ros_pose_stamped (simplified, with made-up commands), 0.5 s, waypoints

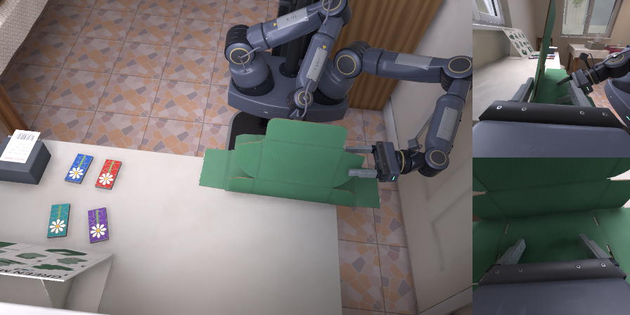R 486 14 778, 82 0 -57, 0 -100 0, 110. L 517 165 907, 7 -99 -9, -100 -6 -6, 70. Base. Camera 1166 -135 1790, -57 -2 -82, -12 99 5
right_pose: {position: {x: 0.4861, y: 0.0141, z: 0.7777}, orientation: {x: -0.885, y: 0.000, z: -0.465, w: 0.000}}
right_gripper: {position: 0.1100}
left_pose: {position: {x: 0.5172, y: 0.1648, z: 0.9067}, orientation: {x: 0.524, y: -0.519, z: 0.505, w: 0.447}}
left_gripper: {position: 0.0702}
base: {forward: 0.0000, left: 0.0000, turn_left: 0.000}

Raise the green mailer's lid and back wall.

right_pose: {position: {x: 0.4855, y: 0.0136, z: 0.7704}, orientation: {x: -0.890, y: -0.001, z: -0.456, w: 0.000}}
left_pose: {position: {x: 0.4449, y: 0.1685, z: 0.8415}, orientation: {x: 0.429, y: -0.669, z: 0.549, w: 0.259}}
left_gripper: {position: 0.0700}
